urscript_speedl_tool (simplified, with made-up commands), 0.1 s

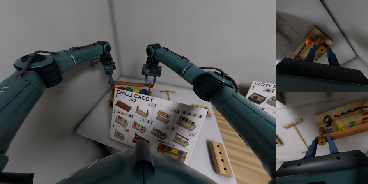R 80 367 488, 0 100 0, -97 0 23, 36. L -186 366 530, 0 100 0, -31 0 95, 36. Base. Camera 565, 0 67 74, 100 0 0

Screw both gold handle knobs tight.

right: speedl(in_tool([-0.001, 0.004, -0.002, 0.00, 0.00, -2.10]), a=5)
right: rq_move(172)
left: speedl(in_tool([0.000, 0.000, 0.000, 0.00, -0.01, -2.10]), a=5)
left: rq_move(171)
set_base([0.000, 0.000, 0.00])
